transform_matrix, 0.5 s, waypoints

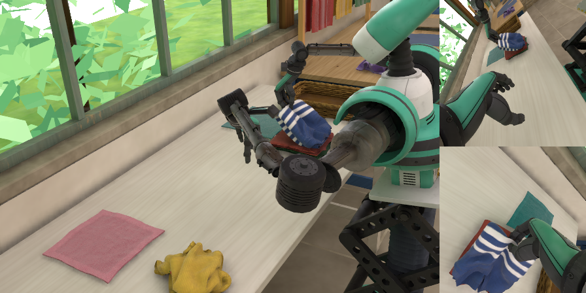R 502 -263 154, -35 1 -94, 94 -4 -35, 0, tips 15 45 121, 22 60 126, 4 58 125, -13 53 122, -28 55 110. L 391 225 219, 0 0 -100, -25 97 0, 69, tips 15 -5 125, 21 -89 125, 4 -89 126, -12 -90 122, -27 -92 108. Base. Camera -257 1318 880, 51 -73 -45, -84 -54 -7
right matrix: 0.044 0.937 -0.347 0.502 0.999 -0.043 0.011 -0.263 -0.004 -0.347 -0.938 0.154; gripper: 0.000; thumb: 0.015 0.045 0.121; index: 0.022 0.060 0.126; middle: 0.004 0.058 0.125; ring: -0.013 0.053 0.122; little: -0.028 0.055 0.110
left matrix: -0.968 -0.251 0.004 0.391 -0.251 0.968 -0.002 0.225 -0.003 -0.003 -1.000 0.219; gripper: 0.069; thumb: 0.015 -0.005 0.125; index: 0.021 -0.089 0.125; middle: 0.004 -0.089 0.126; ring: -0.012 -0.090 0.122; little: -0.027 -0.092 0.108
base: 0.000 0.000 0.000

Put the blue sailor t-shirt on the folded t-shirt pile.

right matrix: -0.009 0.961 -0.278 0.525 1.000 0.008 -0.005 -0.262 -0.003 -0.278 -0.961 0.105; thumb: 0.018 0.065 0.111; index: 0.020 0.043 0.119; middle: 0.004 0.051 0.122
left gripper: 0.070; little: -0.027 -0.091 0.108
